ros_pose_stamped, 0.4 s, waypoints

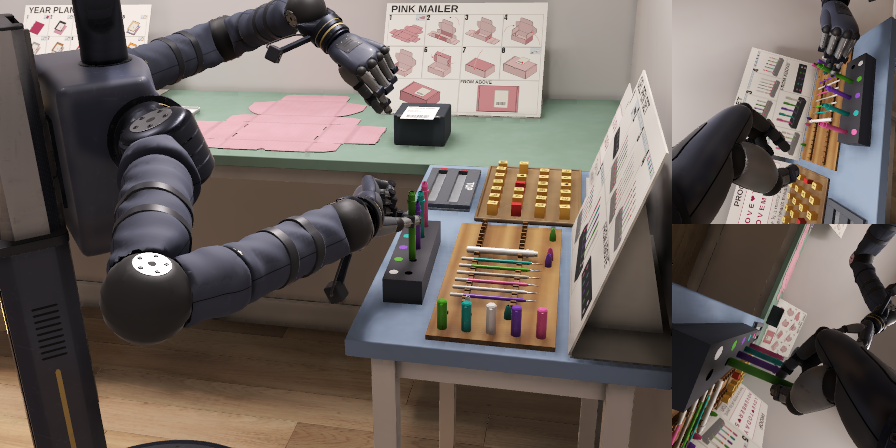R 411 -295 113, 95 9 -30, -9 100 3, 0, tips 15 36 124, 16 56 125, 6 45 63, -10 43 56, -22 42 51. L 491 -79 227, 43 -22 -87, 3 97 -23, 9, tips 15 -30 124, 15 -63 125, 6 -44 74, -10 -40 66, -21 -39 60. Base. Camera -205 -1308 615, 40 83 -39, 89 -45 -5
right_pose: {position: {x: 0.4114, y: -0.2955, z: 0.1132}, orientation: {x: -0.027, y: 0.805, z: 0.036, w: 0.592}}
right_gripper: {position: 0.0000}
right_thumb: {thumb_x: 0.0153, thumb_y: 0.0358, thumb_z: 0.1242}
right_index: {index_x: 0.0161, index_y: 0.0557, index_z: 0.1254}
right_middle: {middle_x: 0.0063, middle_y: 0.0452, middle_z: 0.0629}
right_ring: {ring_x: -0.0104, ring_y: 0.0429, ring_z: 0.0558}
right_little: {little_x: -0.0220, little_y: 0.0418, little_z: 0.0508}
left_pose: {position: {x: 0.4906, y: -0.0792, z: 0.2269}, orientation: {x: -0.010, y: 0.968, z: -0.118, w: 0.221}}
left_gripper: {position: 0.0090}
left_thumb: {thumb_x: 0.0148, thumb_y: -0.0297, thumb_z: 0.1245}
left_index: {index_x: 0.0154, index_y: -0.0633, index_z: 0.1251}
left_middle: {middle_x: 0.0063, middle_y: -0.0441, middle_z: 0.0744}
left_ring: {ring_x: -0.0098, ring_y: -0.0400, ring_z: 0.0659}
left_little: {little_x: -0.0214, little_y: -0.0390, little_z: 0.0598}
base: {forward: 0.0000, left: 0.0000, turn_left: 0.000}

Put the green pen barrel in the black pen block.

right_pose: {position: {x: 0.4114, y: -0.2957, z: 0.1062}, orientation: {x: -0.027, y: 0.805, z: 0.036, w: 0.591}}
right_thumb: {thumb_x: 0.0174, thumb_y: 0.0490, thumb_z: 0.1201}
right_index: {index_x: 0.0181, index_y: 0.0428, index_z: 0.1210}
right_middle: {middle_x: 0.0063, middle_y: 0.0452, middle_z: 0.0632}
right_ring: {ring_x: -0.0106, ring_y: 0.0432, ring_z: 0.0557}
right_little: {little_x: -0.0212, little_y: 0.0409, little_z: 0.0515}
left_pose: {position: {x: 0.4905, y: -0.0793, z: 0.2269}, orientation: {x: -0.010, y: 0.968, z: -0.118, w: 0.221}}
left_thumb: {thumb_x: 0.0148, thumb_y: -0.0295, thumb_z: 0.1243}
left_index: {index_x: 0.0153, index_y: -0.0638, index_z: 0.1252}
left_middle: {middle_x: 0.0062, middle_y: -0.0440, middle_z: 0.0743}
left_ring: {ring_x: -0.0099, ring_y: -0.0401, ring_z: 0.0653}
left_little: {little_x: -0.0209, little_y: -0.0390, little_z: 0.0590}
